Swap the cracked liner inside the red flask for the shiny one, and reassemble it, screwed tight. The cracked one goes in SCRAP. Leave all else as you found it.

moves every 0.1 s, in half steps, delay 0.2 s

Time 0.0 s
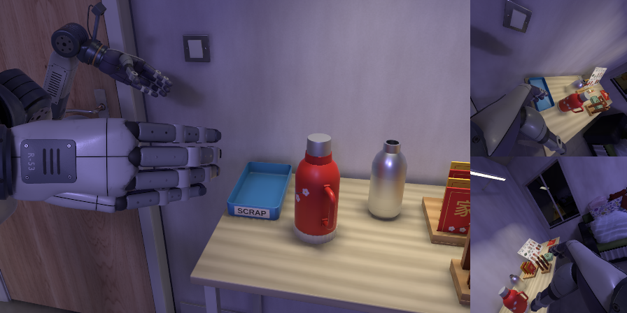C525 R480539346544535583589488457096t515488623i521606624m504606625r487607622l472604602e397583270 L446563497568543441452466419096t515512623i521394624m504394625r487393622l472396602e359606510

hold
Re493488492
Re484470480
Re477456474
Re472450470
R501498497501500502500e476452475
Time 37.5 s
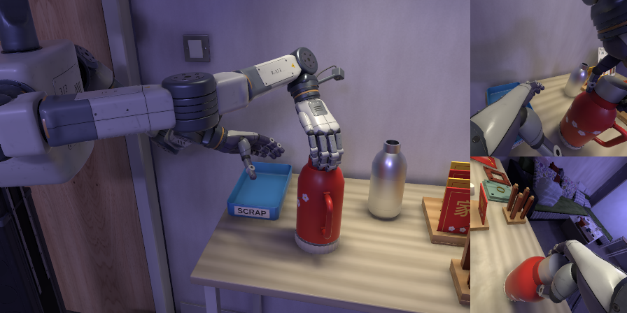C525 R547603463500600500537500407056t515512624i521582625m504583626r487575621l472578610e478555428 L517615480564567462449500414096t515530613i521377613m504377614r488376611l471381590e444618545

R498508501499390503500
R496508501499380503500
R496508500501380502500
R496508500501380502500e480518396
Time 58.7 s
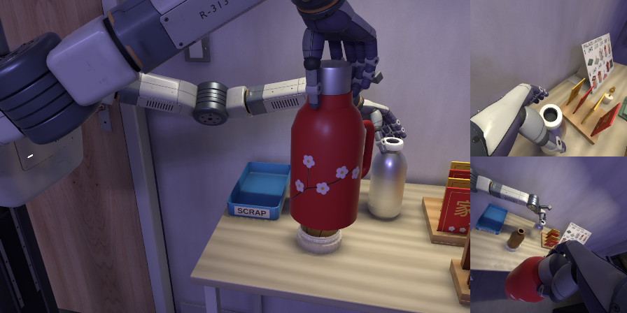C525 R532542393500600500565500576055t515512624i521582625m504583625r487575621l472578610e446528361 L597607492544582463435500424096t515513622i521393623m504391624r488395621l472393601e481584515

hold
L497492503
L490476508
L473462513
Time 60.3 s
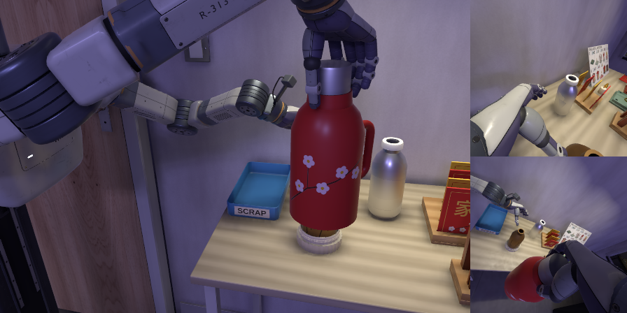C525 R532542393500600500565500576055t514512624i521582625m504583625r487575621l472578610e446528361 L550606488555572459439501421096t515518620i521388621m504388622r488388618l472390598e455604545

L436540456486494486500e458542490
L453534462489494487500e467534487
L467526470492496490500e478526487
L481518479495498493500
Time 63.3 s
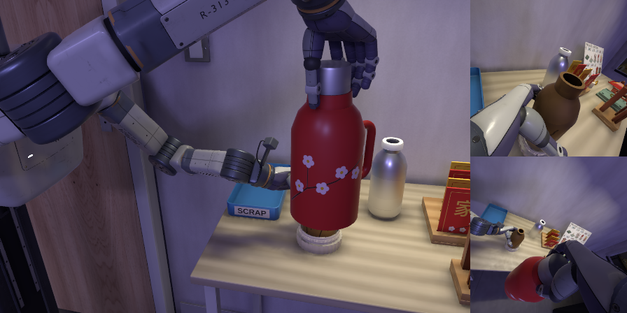C525 R532542394500600500565500576056t516512624i521582625m504583625r488575621l472578610e446528361 L546631463568557455446499416096t515518620i521388621m504388622r488388618l472390598e446625523

Le453534428
Le456530425
Le464520434
hold
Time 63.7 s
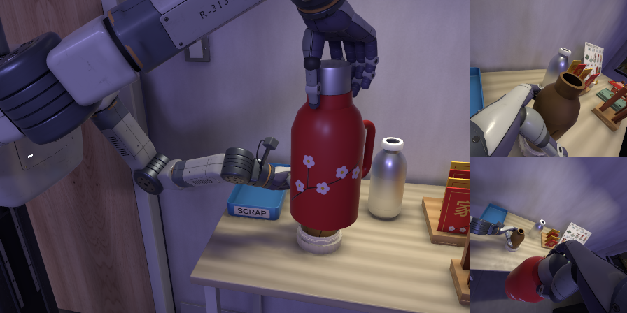C525 R532542393500600500565500576056t515512624i521582625m504583625r488575621l472578610e446528361 L546631463568557455445499416096t515518620i521388621m504388622r488388618l472390598e437632510

hold
hold
hold
hold
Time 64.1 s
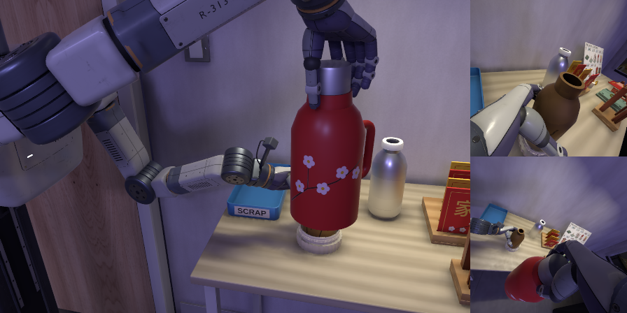C525 R532542393500600500565500576056t515512624i521582625m504583625r488575621l472578610e446528361 L546631463569557455446500416096t515518620i521388621m504388622r488388618l472390598e432635502

Lt500496502i500506503m500507503r500505503l500506504
Lt500488505i500512505m500513503r500511503l500510506
Li500512504m500513502r500511503l500510506
Lt500489502i500510502m500511500r500509501
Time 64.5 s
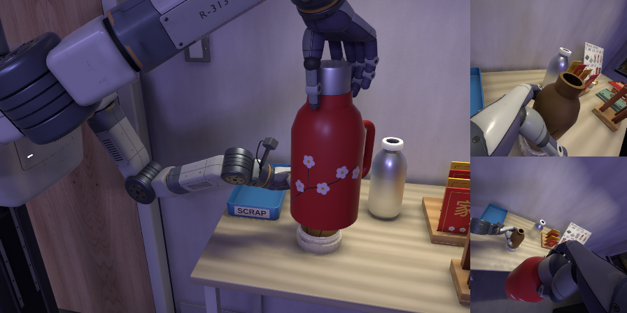C525 R532542393500600500565500576056t515512624i521582625m504583625r488575621l472578610e446528361 L546631463569557455446500416096t515517621i521391622m504391624r488390620l472393600e432635502

Lt500492500i500512500m500512500r500513500l500503502
Lt500499500i500504500m500502500r500509500l501506503
Lt500489503i500508501m500504500r500507500l501507503
Lt501474504i499510501m500505500
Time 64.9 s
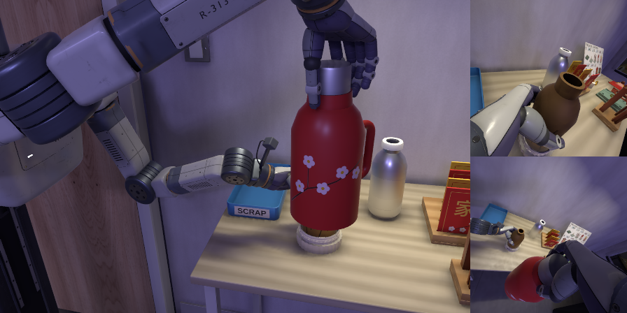C525 R532542393500600500565500576056t515512624i521582625m504583625r488575621l472578610e446528361 L546631463569557455446500416084t515505624i521406625m504405625r488406621l472401605e432635502

L500496500t501469503i499513501m500507500
L500482500t501472502i499515501m501509500r500505500e512496508
L500462500i500517501e528488524
L500442500t500475501e544478537
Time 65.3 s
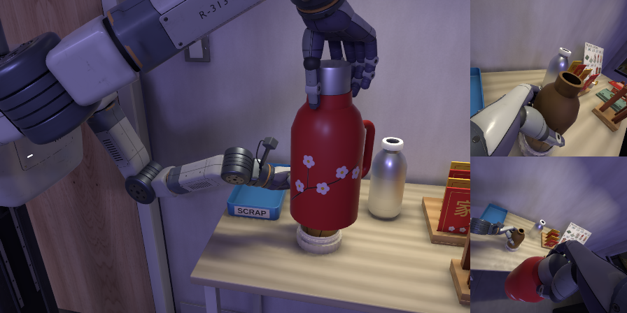C525 R532542393500600500565500576056t515512624i521582625m504583625r488575621l472578610e446528361 L546631463569558455446500416083t515501626i521404625m503403625r487407621l473408608e432635502

L499432503502502499500e544476532
L494440511508506503500e536480527
L488454519514510508500e526482529
L483474528519514512500
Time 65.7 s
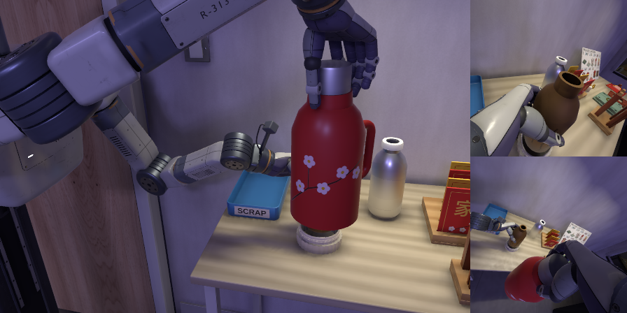C525 R532542394500600500565500576056t515512624i521582625m504583625r488575621l472578610e446528361 L546620463568558456445500416082t515501626i521405625m504404625r487407621l473408608e439632508

L481486535525518514500
L479494540528522517500
Rt503546486m501486497r500494499 L479494540530522516500
L479494540530520516500
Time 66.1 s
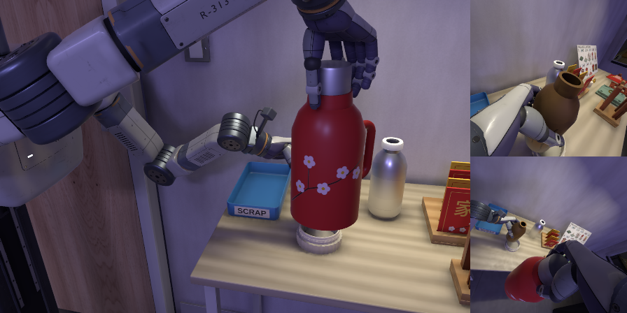C525 R532542393500600500565500576056t515512624i521582625m504583625r488575621l472578610e446528361 L543616468560568458438506422082t515502626i521405625m504404625r487407621l473408608e443628515

L478496538530520516500
Rr501496499 L478498538528520517500
L479500540528522517500
L478500543528522517500
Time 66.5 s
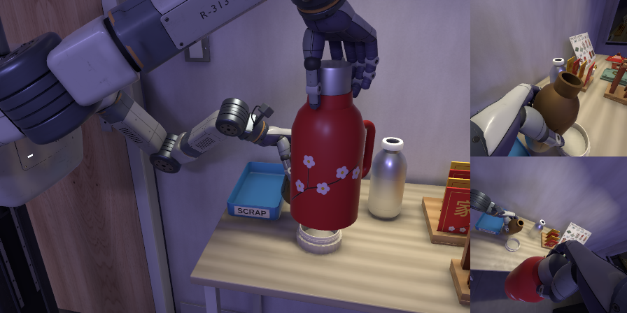C525 R532542393500600500565500576056t515512624i521582625m504583625r487575621l472578610e446528361 L538616477543584467425513436082t515502626i521405625m504404625r487407621l473408608e446624525

Rr501494499 L476504543528520517500
L474508544528520517500e499470554
L472512545530520516500
L472512545529520515500t499475502r501506501
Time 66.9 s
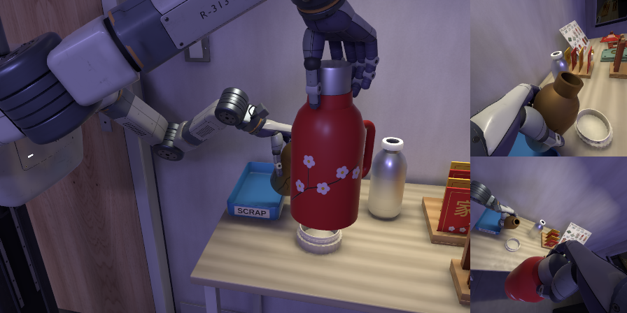C525 R532542394500600500565500576056t515512624i521582625m504583625r488575621l472578610e446528361 L533617485530593477415515449082t515502626i521405625m504404625r487408621l473408608e447619535

L475514542528520517500
L479512536528520517500
L482512532530520516500
L482512531530522516500t499475502r500504500
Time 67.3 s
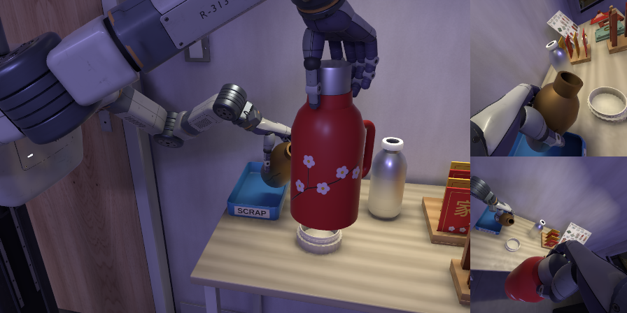C525 R532542394500600500565500576056t515512624i521582625m504583625r488575621l472578610e446528361 L527620496515599496407512466083t515502626i521405625m504404625r488408622l473408608e445613545

L481514529528522517500
L481514529528520517500
L482516531528520517500
L482518531529520515500
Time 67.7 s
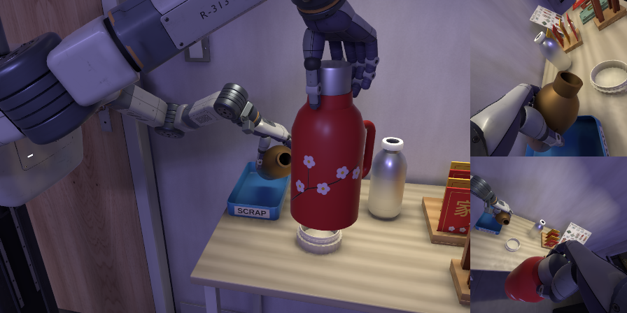C525 R532542393500600500565500576056t515512624i521582625m504583625r488575621l472578610e446528361 L522624503504599514402506483083t515502626i521405625m504404625r488408622l473408608e446608551

L480520531527520515500
L478520532528520517500
L479520534530520516500
L477522535530520516500
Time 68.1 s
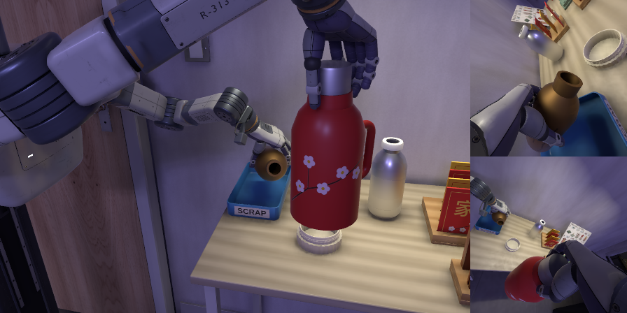C525 R532542393500600500565500576056t515512624i521582625m504583625r488575621l472578610e446528361 L518628510496594534400497498083t515502626i521405625m504404625r488408622l473408608e445603555

L477522535527520515500
L479520529525518514500
L483516523519514512500
L490510514512508508500t498476502r501505500
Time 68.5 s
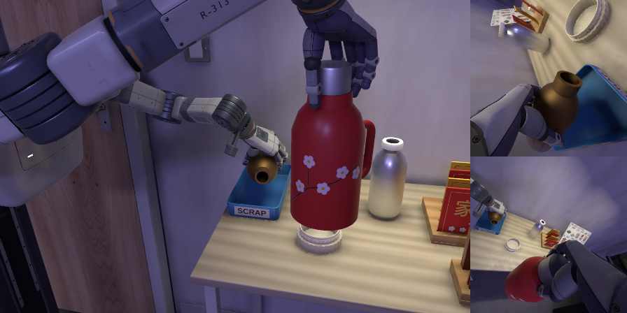C525 R532542393500600500565500576056t515512624i521582625m504583625r488575621l472578610e446528361 L514632517492586551401486509083t515502626i521405625m504404625r488408622l473408608e444599559

L496504506505504502500
hold
hold
hold
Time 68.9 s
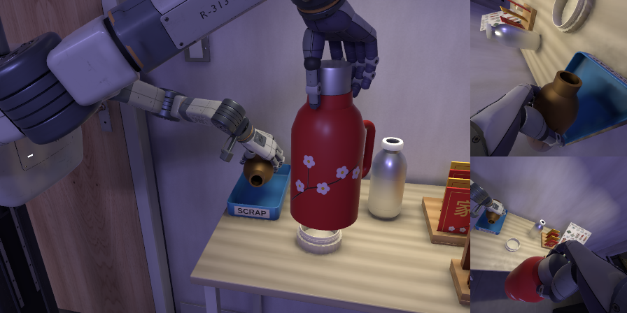C525 R532542393500600500565500576056t515512624i521582625m504583625r488575621l472578610e446528361 L512634521491580559403479514083t515502626i522405625m504404625r488408622l473408608e443598561

L500512500
L502528499
L499544498
L499546498
L498540501
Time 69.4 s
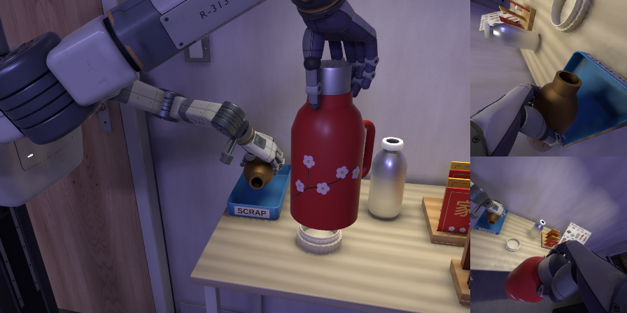C525 R532542393500600500565500576056t515512624i521582625m504583625r488575621l472578610e446528361 L512637521491580559403479514083t515502626i522405625m504404625r488408622l473408608e442599561

L499528498
Rt504546486r500495499 L499520498
L499516498
L500514500
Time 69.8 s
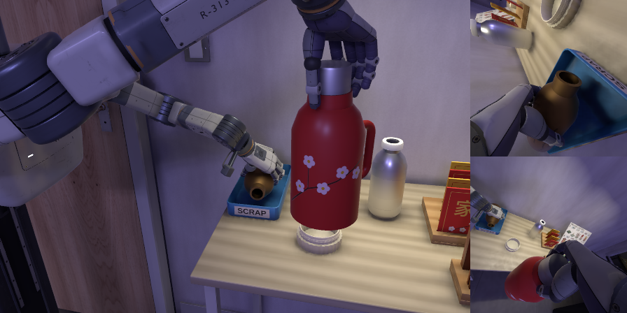C525 R532542394500600500565500576056t515512624i521582625m504583625r488575621l472578610e446528361 L512645521491580559403479514083t515502626i522405625m504404625r488408622l473408608e440601560

L500514500
hold
hold
hold
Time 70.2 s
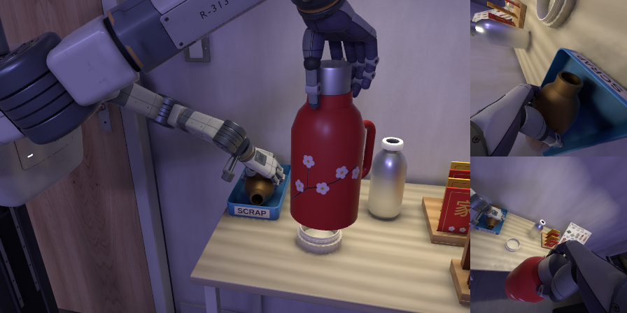C525 R532542393500600500565500576056t515512624i521582625m504583625r487575621l472578610e446528361 L512648520491580559403479514083t515502626i522405625m504404625r488408622l473408608e440603559

L498502501t500488502i499509501m500505500r500503500
Lt501500500i500501500m500501500r500501500
Lt500502500i500498500m500498500r500498500l500498499
Lt500503499i500496500m500496500r500496500l500496499
L501500502t500508497i500488498m500487499r500487499l500488495
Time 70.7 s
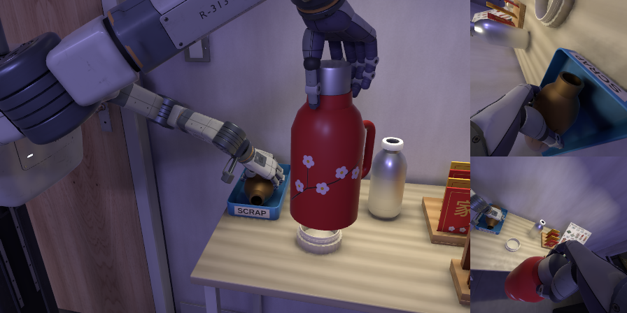C525 R532542393500600500565500576056t515512624i521582625m504583625r487575621l472578610e446528361 L512649520492580560403479514086t514505625i521404625m504403625r488407621l473408608e440603559

Lt501517491i500483494m500484496r500481496l500484491
Rr501496500 Lt501512494i500484493m500489496r500485497
Lt501505498i500494497m500496498r500493498l499493495
Lt502499501i500501501
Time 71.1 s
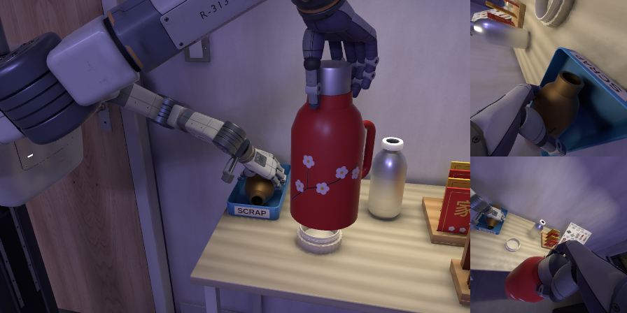C525 R532542393500600500565500576056t515512624i521582625m504583625r487575621l472578610e446528361 L512649521491580559403479514096t514517620i522389621m504389623r488391619l473394601e440603559

Rt503546486m500486497r501497499 Lt501499501i499504502
hold
Lt499500500
Rr501495499 L500490500
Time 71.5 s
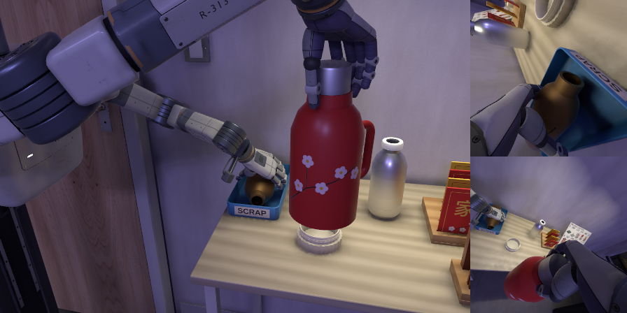C525 R532542393500600500565500576056t515512624i521582625m504583625r487575622l472578610e446528361 L512649521491580559403479514096t516518620i521387621m504388622r488387618l472390598e440603559

L500472500
L504448499
L509426496e521476505
L518428497492496497500
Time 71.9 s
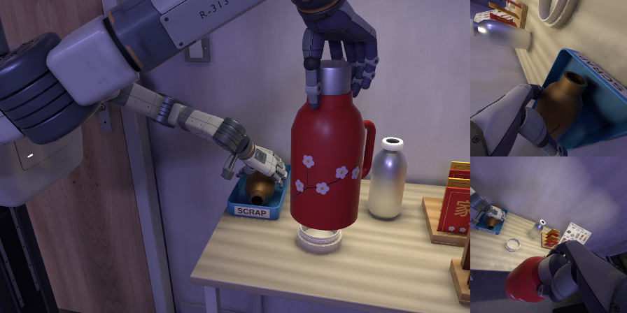C525 R532542393500600500565500576056t515512624i521582625m503583625r487575621l472578610e446528361 L512645521492580559403479514096t515518620i521388621m504388622r488387618l472390598e440602560

L526444496482488492500
L533466496473482487500
L541476495468480484500
L545482496468480484500
